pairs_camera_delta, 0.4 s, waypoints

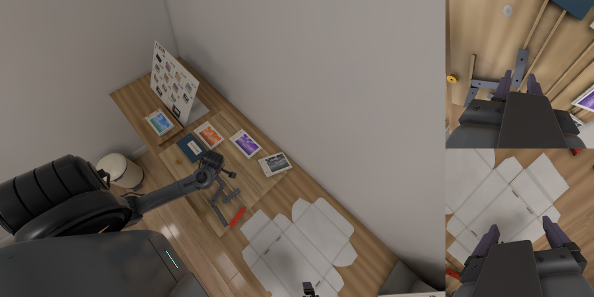R 310 534 568, 33 35 87, 15 90 -42, 94. L -38 132 825, 0 41 91, 58 -74 34, 36. Base. Head 47 66. Camera 867, 0 -41 -91

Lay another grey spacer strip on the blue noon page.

R: position x=+0 y=+0 z=+0 | L: position x=+0 y=+14 z=+28 rotation rx=+0.3 ry=+0.8 rz=+0.7 | base forward=+0 left=+0 turn_left=+0.0 | head pan=-0.1 tilt=+0.0
